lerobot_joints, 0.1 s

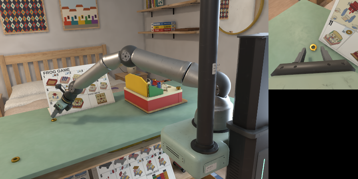R joints -35 67 10 56 -6 13 -5, 678 548 47, 48 50 -72, 72 -70 0, 52. Torso joints 507. Base. Camera -521 612 502, 86 -41 -29, -45 -89 -7
{"j1.pos": -35.1, "j2.pos": 67.2, "j3.pos": 9.6, "j4.pos": 56.1, "j5.pos": -6.0, "j6.pos": 13.3, "j7.pos": -5.3, "grip.pos": 47, "t1.pos": 506.8, "forward.pos": 0.0, "left.pos": 0.0, "turn_left.pos": 0.0}

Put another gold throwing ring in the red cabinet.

{"j1.pos": -35.3, "j2.pos": 71.1, "j3.pos": 10.2, "j4.pos": 50.5, "j5.pos": -6.2, "j6.pos": 15.2, "j7.pos": -6.1, "grip.pos": 47, "t1.pos": 506.7, "forward.pos": 0.0, "left.pos": 0.0, "turn_left.pos": 0.0}
